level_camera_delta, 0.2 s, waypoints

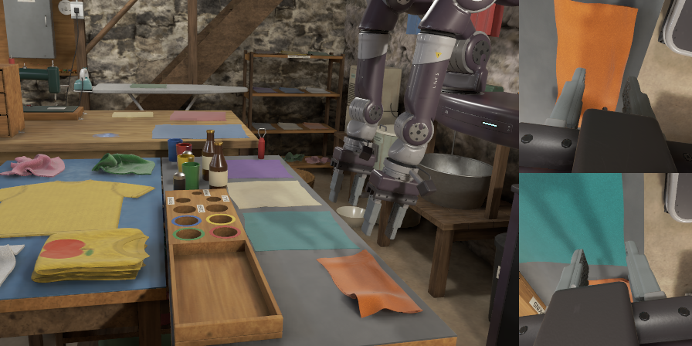R 223 391 1139, -18 98 -10, 96 20 21, 45. L 265 391 941, -21 98 0, 96 20 20, 45. Base. Camera 486, 1 28 96, 100 -3 0

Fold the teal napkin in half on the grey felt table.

R500500500 L500500500 B486446499
